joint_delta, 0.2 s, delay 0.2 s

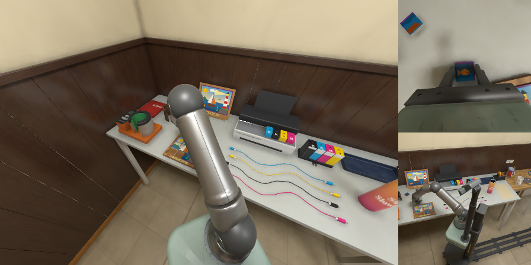R joints -10 41 -9 100 -40 30 93, 635 -62 27, 27 -40 -87, -83 -56 0, 47. Torso joints 524. Base. Head -21 45. Camera 9 121 678, 66 -25 -71, -36 -93 0

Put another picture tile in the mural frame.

R573407581595426391305491 B500500500
